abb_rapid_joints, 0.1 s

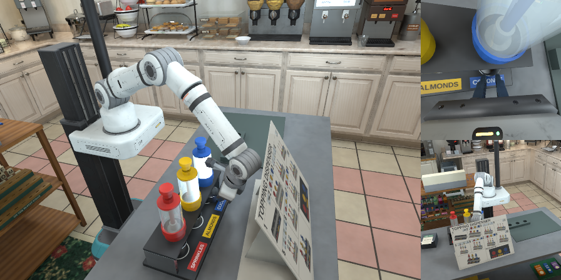R joints 23 60 72 4 77 153, 582 -200 45, -42 25 -87, 2 96 27, 20. Torso joints 546. Base. Camera 799 -819 690, -31 78 -54, 94 33 -6
MoveAbsJ [22.6,60.4,71.8,4.2,76.8,153.4], vmax, fine, tool0;
g_MoveTo 19.7;
Set_torso [545.6];
Set_base [0.0,0.0,0.0];

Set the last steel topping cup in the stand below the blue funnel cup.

MoveAbsJ [22.5,61.7,70.1,3.4,80.1,153.7], vmax, fine, tool0;
Set_base [0.1,0.0,0.0];
